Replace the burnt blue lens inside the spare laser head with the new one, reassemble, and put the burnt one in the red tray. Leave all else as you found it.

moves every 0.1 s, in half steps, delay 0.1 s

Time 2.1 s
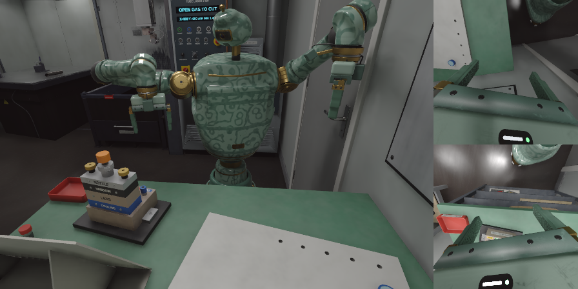C527 R440581443500600499599500516110e385536488 L578551398500600500551500586110e609506465

B510501448
B510502442
B512502436
B513501431
B514501428
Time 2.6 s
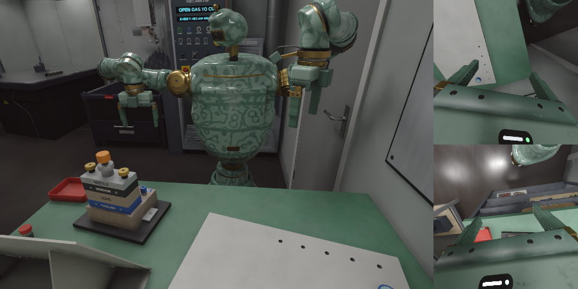C527 R424581456500600499600500494110e381536511 L549551382500600500569500573110e595506442

B514502425
B514502422
B515502420
B515502419
B515501420
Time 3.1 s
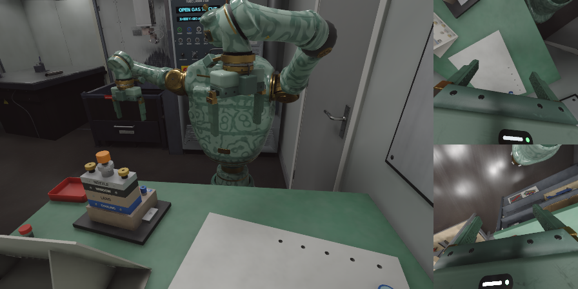C527 R408581479500600499593500464110e383536543 L505551372500600500587500549110e567506416

B515501422
B515502423
B514502427
B513502431
B512501436
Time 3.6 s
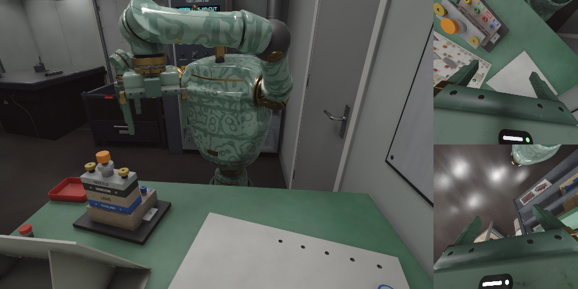C527 R399581505500600499579500439110e394536575 L461551374500600500598500521110e533506398

B511501442
B509501449
B508501455
B507501463
B505501470
